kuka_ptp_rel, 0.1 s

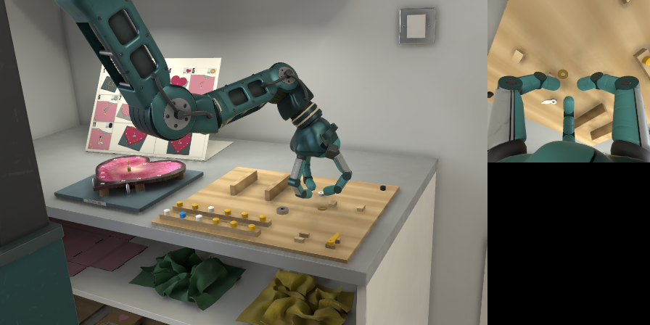R joints 16 18 80 -33 -77 -121, 487 -174 898, 0 1 -100, -30 95 1, 30, tips 0 -24 136, 20 12 136, -20 12 136. Torso joints 807. Base. Camera -411 -641 1314, 77 55 -32, 56 -82 -7

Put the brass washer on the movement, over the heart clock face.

PTP_REL {A1 0.41, A2 0.33, A3 -0.70, A4 -0.08, A5 0.14, A6 0.40}
GRIP(31.1)
